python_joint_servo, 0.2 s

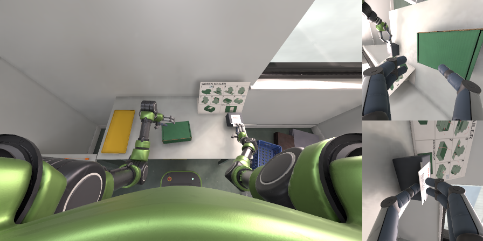R joints 45 5 58 37 -42 -67, 533 -481 78, 97 -2 -25, 25 0 97, 9, tips 0 -13 146, 12 14 147, -12 14 147. L joints -6 4 99 2 -103 -83, 489 83 222, 1 -67 -74, -1 74 -67, 64, tips 0 41 145, 12 -40 147, -12 -40 147. Torso joints 821. Base. Head 0 62. Camera 98 -1 1007, 47 0 -88, 0 -100 0
right.servo_j([0.789, 0.089, 1.013, 0.638, -0.734, -1.171])
right.gripper.move(0.009)
right.move_thumb(0.000, -0.013, 0.146)
right.move_index(0.012, 0.014, 0.147)
right.move_middle(-0.012, 0.014, 0.147)
left.servo_j([-0.097, 0.077, 1.731, 0.040, -1.803, -1.450])
left.gripper.move(0.064)
left.move_thumb(0.000, 0.041, 0.145)
left.move_index(0.012, -0.040, 0.147)
left.move_middle(-0.012, -0.040, 0.147)
torso.move(0.821)
base.move(0.000, 0.000, 0.000)
head.move(-0.003, 1.083)

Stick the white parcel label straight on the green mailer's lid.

right.gripper.move(0.000)
right.move_thumb(0.000, -0.007, 0.146)
right.move_index(0.012, 0.009, 0.147)
right.move_middle(-0.012, 0.009, 0.147)
left.gripper.move(0.065)
left.move_thumb(0.000, 0.042, 0.145)
left.move_index(0.012, -0.041, 0.147)
